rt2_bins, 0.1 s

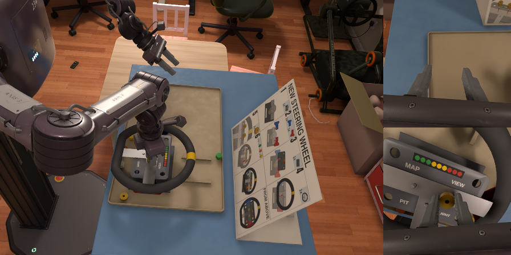R 440 -131 97, 0 0 -100, 44 -90 0, 23. L 478 263 133, 74 -11 -66, -14 -99 0, 48. Base. Camera 520 -713 919, 3 66 -75, 100 4 8

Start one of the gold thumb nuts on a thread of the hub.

0 128 128 128 128 128 89 255 128 128 128 128 128 128 144 128 128 128
